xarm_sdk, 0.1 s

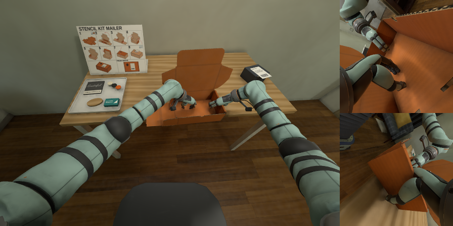R 574 -263 799, 32 11 -94, -12 99 8, 34, tips 13 16 104, 18 62 105, 4 62 105. L 572 -102 795, 21 2 -98, -7 100 1, 28, tips 11 -17 105, 17 -56 104, 4 -60 106. Base. Head 0 46. Camera 140 3 1338, 58 0 -81, 0 -100 0
right.set_servo_cartesian([573.9, -262.7, 799.0, 175.4, 19.4, -174.3])
right.set_gripper_position(354)
right.move_thumb(12.9, 15.9, 104.3)
right.move_index(17.6, 62.0, 104.9)
right.move_middle(3.6, 62.2, 105.2)
left.set_servo_cartesian([571.9, -101.8, 795.0, 179.5, 12.0, -176.0])
left.set_gripper_position(299)
left.move_thumb(11.2, -17.1, 104.6)
left.move_index(17.2, -55.7, 103.7)
left.move_middle(3.6, -60.4, 105.5)
base.move(0.0, 0.0, 0.0)
head.move(-0.1, 46.0)

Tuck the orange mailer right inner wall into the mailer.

right.set_servo_cartesian([574.8, -265.6, 782.2, 175.0, 20.8, -174.1])
right.set_gripper_position(361)
right.move_thumb(12.7, 15.6, 104.5)
right.move_index(17.5, 62.5, 104.9)
right.move_middle(3.7, 61.8, 105.0)
left.set_servo_cartesian([574.2, -100.1, 780.6, 179.1, 11.9, -176.1])
left.set_gripper_position(529)
left.move_thumb(11.8, -5.6, 105.3)
left.move_index(19.2, -75.7, 105.7)
left.move_middle(3.6, -61.0, 105.0)
